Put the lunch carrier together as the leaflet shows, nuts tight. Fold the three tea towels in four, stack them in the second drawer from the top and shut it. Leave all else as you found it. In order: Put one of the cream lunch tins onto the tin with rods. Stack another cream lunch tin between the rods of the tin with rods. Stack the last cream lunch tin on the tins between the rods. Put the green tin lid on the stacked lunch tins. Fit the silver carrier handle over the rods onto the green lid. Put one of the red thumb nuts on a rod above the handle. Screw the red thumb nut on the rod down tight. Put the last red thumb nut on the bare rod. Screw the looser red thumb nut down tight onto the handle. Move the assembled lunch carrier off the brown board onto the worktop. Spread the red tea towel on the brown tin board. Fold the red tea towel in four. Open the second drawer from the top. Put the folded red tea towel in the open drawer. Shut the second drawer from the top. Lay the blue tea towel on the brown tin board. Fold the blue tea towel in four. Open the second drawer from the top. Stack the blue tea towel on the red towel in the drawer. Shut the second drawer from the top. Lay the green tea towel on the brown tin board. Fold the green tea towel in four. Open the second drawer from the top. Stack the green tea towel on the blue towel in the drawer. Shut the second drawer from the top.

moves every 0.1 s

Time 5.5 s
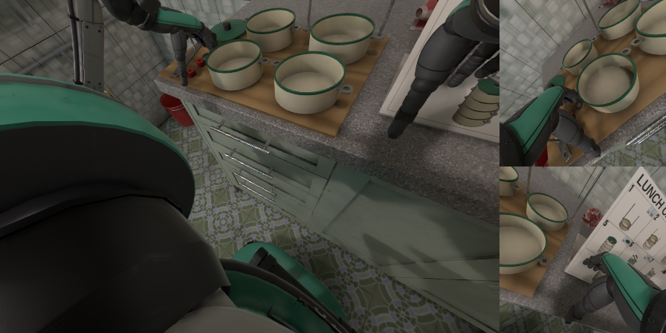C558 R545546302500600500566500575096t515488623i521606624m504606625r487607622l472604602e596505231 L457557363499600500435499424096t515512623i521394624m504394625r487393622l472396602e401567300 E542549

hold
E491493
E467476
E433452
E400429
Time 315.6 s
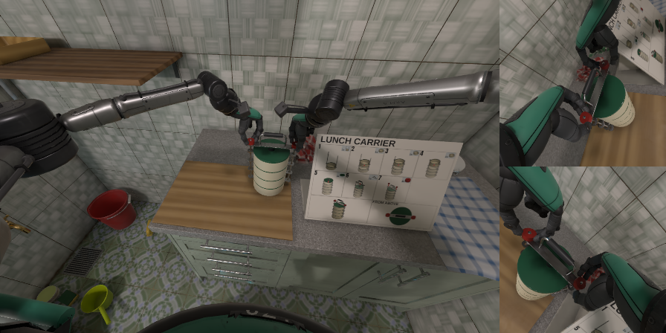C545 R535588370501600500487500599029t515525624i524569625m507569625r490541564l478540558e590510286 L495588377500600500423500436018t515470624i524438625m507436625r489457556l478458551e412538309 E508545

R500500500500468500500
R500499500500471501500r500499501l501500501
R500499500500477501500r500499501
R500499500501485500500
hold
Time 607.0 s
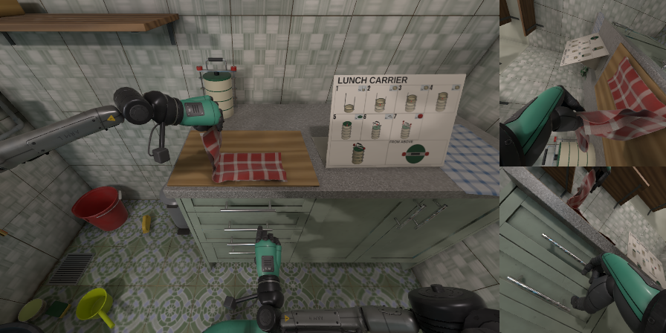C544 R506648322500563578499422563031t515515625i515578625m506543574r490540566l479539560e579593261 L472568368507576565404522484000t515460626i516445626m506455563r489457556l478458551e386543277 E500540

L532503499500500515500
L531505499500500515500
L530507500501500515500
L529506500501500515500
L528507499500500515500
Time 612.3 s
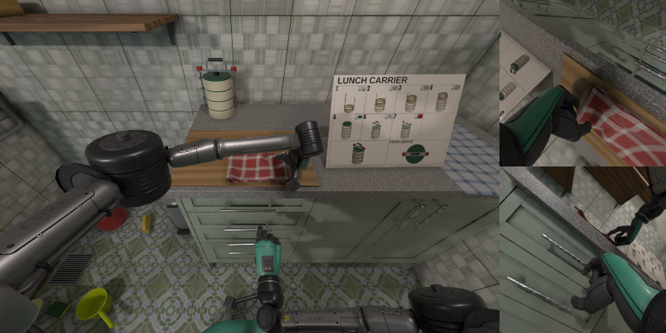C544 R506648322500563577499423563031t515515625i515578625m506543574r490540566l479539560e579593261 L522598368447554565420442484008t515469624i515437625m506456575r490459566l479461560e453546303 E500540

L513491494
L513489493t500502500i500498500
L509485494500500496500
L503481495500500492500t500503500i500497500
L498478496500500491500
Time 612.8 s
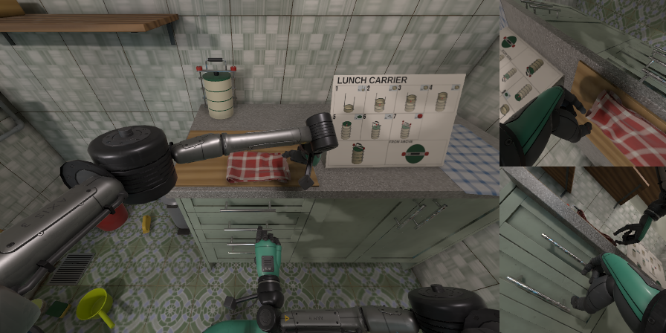C544 R506648322500563578499422563031t515515625i515578625m506543574r490540566l479539560e579593261 L528591365450557565417446484011t515471624i515435625m506456575r490459566l479461560e454543303 E500540

L496478496500500491500t500503500i500497500
L496479497500500491500
L497479497500500491500t500503500i500497500
L497481497499500492500
L497485497499500493500
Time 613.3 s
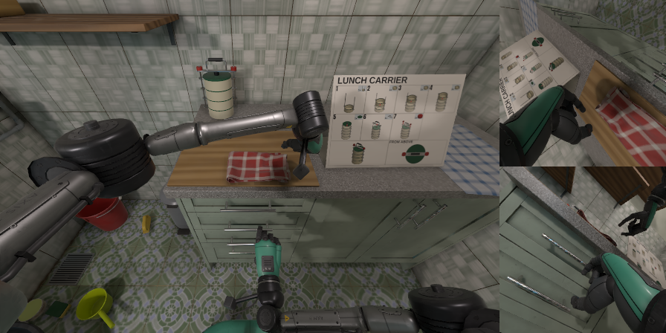C544 R506648322500563578499423563031t515515625i515578625m506543574r490540566l479539560e579593261 L526580363461565565409461484016t515475624i515432625m506456575r490459566l479461560e445542304 E500540

L498489499500500495500
L499494499
L500497500500500499500
hold
hold
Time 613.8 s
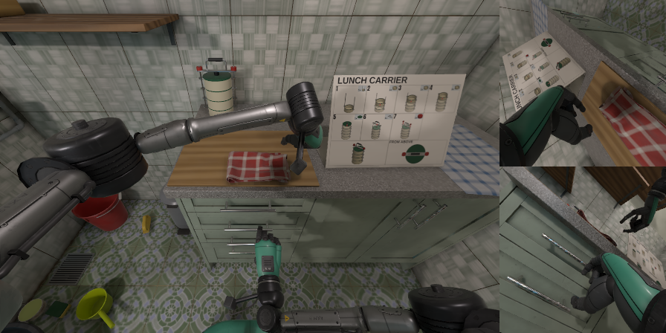C544 R506648322500563577499423563031t515515625i515578625m506543574r490540566l479539560e579593261 L526577362464567565407466484017t515475624i515431625m506456575r490459566l479461560e442541304 E500540

hold
L497499500499499499500
L494499500498499498500t500501500i500499500
L488499501496499496500
L482499502493499494500i500498500
L477498503491498492500e475503498
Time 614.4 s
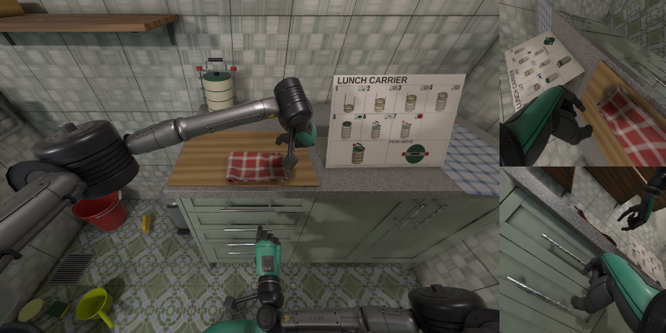C544 R506648322500563577499423563031t515515625i515578625m506543574r490540566l479539560e579593261 L521577363467573561406470485018t515476624i516430625m506456575r490459566l479461560e437543304 E500540

L474498504490498491500t500501500e472503496
L473498504490498490500
L473498504490498490500t500502500
L473499504489498490500
L473499504489498491500i499499500
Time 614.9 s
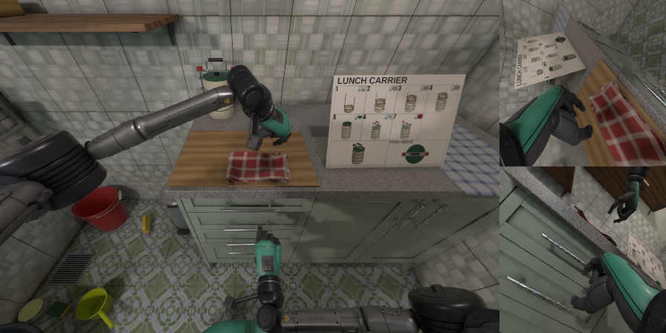C544 R506648322500563577499423563031t515515625i515578625m506543574r490540566l479539560e579593261 L508577364480587545402485486020t515477624i516429625m506456575r490459566l479461560e422546301 E500540

L475500504489498491500
L478500503489498490500t500501500i499498500
L479501504490498490500i500499500
L478504504490498491500t500502500i500499500
L474508504490499492500i500499500
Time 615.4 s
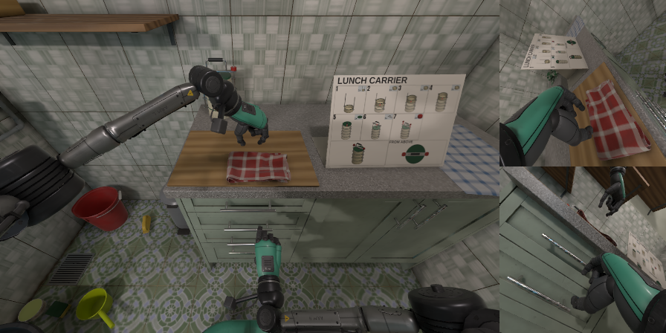C544 R506648322500563577499423563031t515515625i515578625m506543574r490540566l479539560e579593261 L496578365496596527401500483022t515479624i515428625m506456575r490459566l479461560e413550297 E500540

L471512505490500493500
L470515505490501493500i500499500
L472517505490501493500i500499500
L476517505491501493500
L480514504492501494500
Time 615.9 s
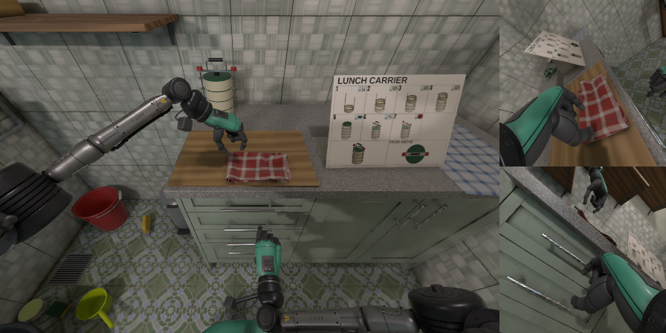C544 R506648322500563577499423563031t515515625i515578625m506543574r490540566l479539560e579593261 L481586367510599509402511484024t515480624i515426625m506456575r490459566l479461560e408555293 E500540

L486510503494500496500
L492506501496500498500
L497502500
hold
hold
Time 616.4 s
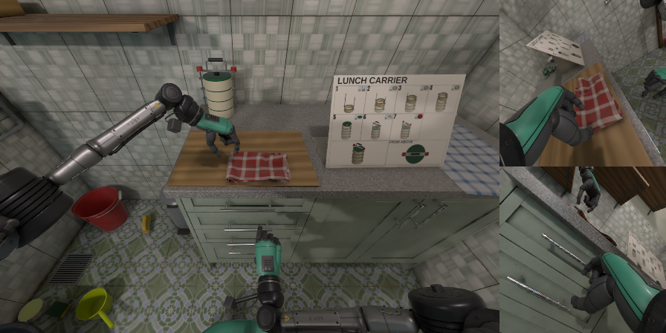C544 R506648322500563577499423563031t515515625i515578625m506543574r490540566l479539560e579593261 L477589367514599503402514483024t515480624i515426625m506456575r490459566l479461560e408556292 E500540

L501502501500501500500
L501504501
L501507502500503500500
L502511503500504500500
L504515503500506500500
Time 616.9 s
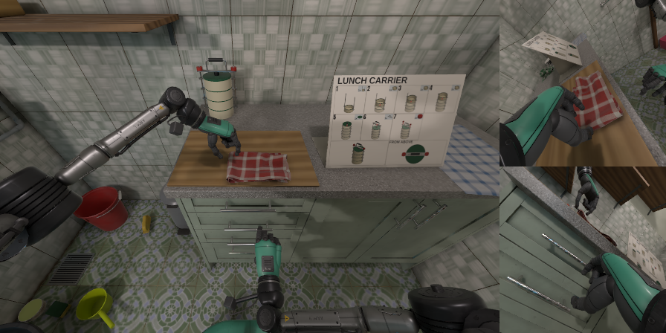C544 R506648322500563577499423563031t515515625i515578625m506543574r490540566l479539560e579593261 L478593368514599502402514488024t515480624i515426625m506456575r490459566l479461560e411557293 E500540

L504517503500507500500
L503514503
L501510502
L500509501
L500508500
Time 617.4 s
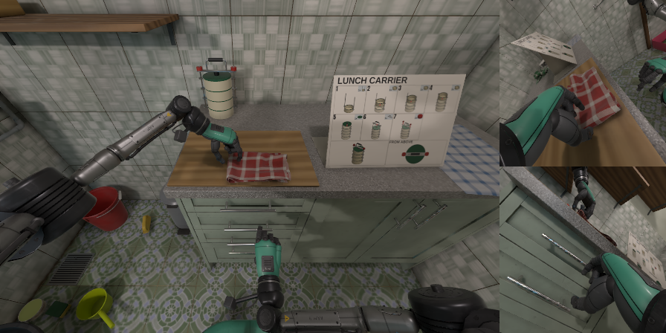C544 R506648322500563577499423563031t515515625i515578625m506543574r490540566l479539560e579593261 L479600369514599501401514493024t515480624i515426625m506456575r490459566l479461560e415559295 E500540

L500507500
L500506500
L500504500
L500503500
hold
